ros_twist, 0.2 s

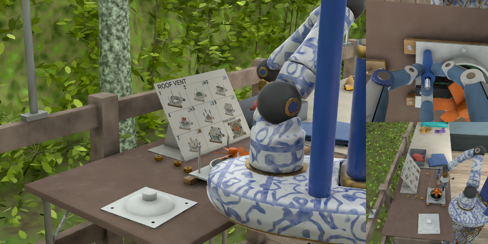R 133 -315 110, -1 1 -100, 77 64 -1, 14, tips 0 -14 147, 14 8 146, -14 8 146. Base. Camera -105 1331 665, 29 -92 -27, -95 -30 0

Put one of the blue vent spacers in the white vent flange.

twist: {linear: {x: 0.000, y: 0.000, z: 0.000}, angular: {x: 0.00, y: 0.00, z: 0.00}}
gripper: {position: 0.001}
thumb: {thumb_x: 0.000, thumb_y: -0.006, thumb_z: 0.002}
index: {index_x: 0.016, index_y: 0.013, index_z: 0.011}
middle: {middle_x: -0.014, middle_y: 0.008, middle_z: 0.007}
cmd_vel: {linear: {x: 0.000, y: 0.000}, angular: {z: 0.00}}
